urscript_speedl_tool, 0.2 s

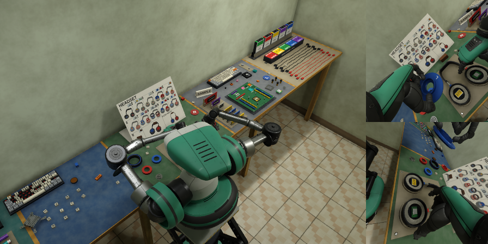R 77 1357 1239, -1 100 -1, -98 -1 -22, 72, tips 15 -12 123, 15 106 124, 6 43 74, -10 40 66, -21 40 59. L -49 1221 1126, -3 100 6, 46 7 -88, 26, tips 16 -19 107, 16 -75 108, 6 -45 63, -10 -43 56, -22 -42 51. Base. Camera 1426, 0 70 72, 100 0 0

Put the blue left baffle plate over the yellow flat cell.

speedl(in_tool([0.000, 0.000, 0.000, 0.00, 0.00, 0.00]), a=5) # right
rq_move(65) # right
set_thumb([0.000, 0.000, 0.000]) # right
set_index([0.000, 0.000, 0.000]) # right
set_middle([0.000, 0.000, 0.000]) # right
set_ring([0.000, 0.000, 0.000]) # right
set_little([0.000, 0.000, 0.000]) # right
speedl(in_tool([0.044, 0.006, 0.239, 0.03, 0.00, -0.01]), a=5) # left
rq_move(228) # left
set_thumb([0.000, 0.000, 0.000]) # left
set_index([0.000, 0.000, 0.000]) # left
set_middle([0.000, 0.000, 0.000]) # left
set_ring([0.000, 0.000, 0.000]) # left
set_little([0.000, 0.000, 0.000]) # left
set_base([0.000, 0.000, 0.00])
